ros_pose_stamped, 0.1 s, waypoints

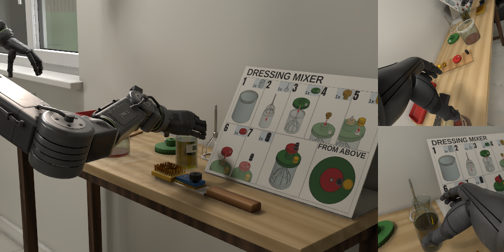R 580 -305 111, 59 53 -61, 76 -62 20, 76, tips 13 -5 104, 18 83 105, 3 84 105, -10 84 102, -24 84 88. L 447 319 212, 6 -7 -100, -71 70 -9, 77, tips 13 5 104, 18 -84 106, 3 -84 105, -11 -84 102, -23 -81 89. Base. Camera -256 -1255 394, 65 73 -21, 74 -67 1
right_pose: {position: {x: 0.5798, y: -0.3050, z: 0.1109}, orientation: {x: -0.790, y: -0.423, z: -0.431, w: 0.103}}
right_gripper: {position: 0.0757}
right_thumb: {thumb_x: 0.0128, thumb_y: -0.0046, thumb_z: 0.1045}
right_index: {index_x: 0.0177, index_y: 0.0834, index_z: 0.1054}
right_middle: {middle_x: 0.0034, middle_y: 0.0840, middle_z: 0.1052}
right_ring: {ring_x: -0.0105, ring_y: 0.0843, ring_z: 0.1022}
right_little: {little_x: -0.0236, little_y: 0.0841, little_z: 0.0878}
left_pose: {position: {x: 0.4473, y: 0.3191, z: 0.2125}, orientation: {x: -0.383, y: 0.923, z: -0.043, w: 0.014}}
left_gripper: {position: 0.0768}
left_thumb: {thumb_x: 0.0127, thumb_y: 0.0055, thumb_z: 0.1041}
left_index: {index_x: 0.0178, index_y: -0.0838, index_z: 0.1056}
left_middle: {middle_x: 0.0030, middle_y: -0.0840, middle_z: 0.1050}
left_ring: {ring_x: -0.0109, ring_y: -0.0843, ring_z: 0.1021}
left_little: {little_x: -0.0226, little_y: -0.0813, little_z: 0.0891}
base: {forward: 0.0000, left: 0.0000, turn_left: 0.000}

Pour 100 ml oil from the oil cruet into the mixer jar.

right_pose: {position: {x: 0.6015, y: -0.2909, z: 0.0914}, orientation: {x: -0.789, y: -0.425, z: -0.431, w: 0.103}}
right_thumb: {thumb_x: 0.0127, thumb_y: -0.0048, thumb_z: 0.1045}
right_index: {index_x: 0.0177, index_y: 0.0833, index_z: 0.1053}
right_middle: {middle_x: 0.0033, middle_y: 0.0843, middle_z: 0.1052}
right_ring: {ring_x: -0.0105, ring_y: 0.0849, ring_z: 0.1022}
right_little: {little_x: -0.0237, little_y: 0.0848, little_z: 0.0878}
left_pose: {position: {x: 0.4473, y: 0.3197, z: 0.2123}, orientation: {x: -0.383, y: 0.923, z: -0.043, w: 0.014}}
left_gripper: {position: 0.0772}
left_index: {index_x: 0.0177, index_y: -0.0838, index_z: 0.1056}
left_middle: {middle_x: 0.0030, middle_y: -0.0837, middle_z: 0.1059}
left_ring: {ring_x: -0.0108, ring_y: -0.0846, ring_z: 0.1020}
left_little: {little_x: -0.0233, little_y: -0.0841, little_z: 0.0875}
base: {forward: 0.0004, left: 0.0003, turn_left: -0.001}
